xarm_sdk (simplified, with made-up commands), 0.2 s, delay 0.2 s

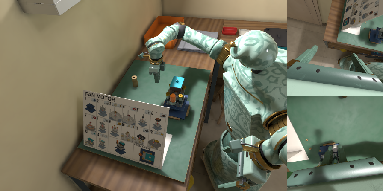R 496 -249 999, 1 -1 -100, -44 -90 0, 17. L 401 340 1135, 43 -26 -86, -50 -87 1, 110. Base. Camera 617 565 1728, -3 -70 -72, -98 15 -11
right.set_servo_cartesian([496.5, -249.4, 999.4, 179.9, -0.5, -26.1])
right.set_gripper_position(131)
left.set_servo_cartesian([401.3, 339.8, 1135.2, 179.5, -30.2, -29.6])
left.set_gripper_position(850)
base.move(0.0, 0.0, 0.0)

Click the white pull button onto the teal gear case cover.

right.set_servo_cartesian([432.6, -198.1, 1060.7, 180.1, 0.1, -12.0])
right.set_gripper_position(0)
left.set_servo_cartesian([401.1, 339.9, 1135.3, 179.5, -30.2, -29.6])
